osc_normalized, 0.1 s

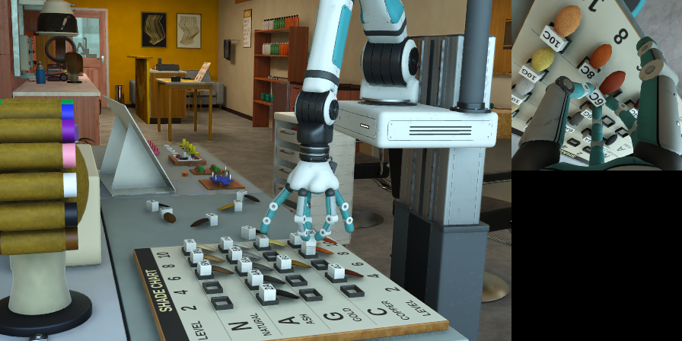R 328 282 80, 0 -1 -100, 6 100 -1, 28, tips 0 -21 145, 90 -29 145, 13 18 145, -13 18 145, -90 -29 145. Base. Camera 684 1479 433, -19 -96 -18, -98 19 2

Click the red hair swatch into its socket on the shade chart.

[-0.030, 0.066, -0.034, 0.000, 0.000, 0.070, 0.83, 0.000, 0.000, 0.000, 0.000, 0.000, 0.000, 0.000, 0.000, 0.000, 0.000, 0.000, 0.000, 0.000, 0.000, 0.000, 0.000, 0.000, 0.000]
